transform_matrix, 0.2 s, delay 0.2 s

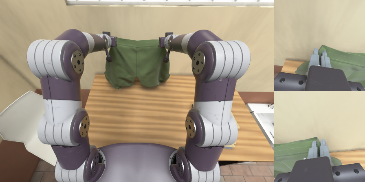R 682 -152 1218, 88 5 -48, 6 -100 0, 9. L 682 159 1220, 88 -4 -47, -5 -100 -1, 8. Base. Camera 17 1 1605, 60 1 -80, 1 -100 0
right matrix: 0.479 0.058 0.876 0.682 0.026 -0.998 0.052 -0.152 0.877 -0.002 -0.480 1.218; gripper: 0.009
left matrix: 0.473 -0.050 0.880 0.682 -0.029 -0.999 -0.042 0.159 0.881 -0.005 -0.473 1.220; gripper: 0.008
base: 0.000 0.000 0.000

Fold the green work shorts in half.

right matrix: 0.533 0.065 0.844 0.622 0.036 -0.998 0.054 -0.152 0.845 0.002 -0.534 1.161; gripper: 0.005
left matrix: 0.528 -0.058 0.847 0.624 -0.037 -0.998 -0.045 0.159 0.849 -0.008 -0.529 1.163; gripper: 0.005
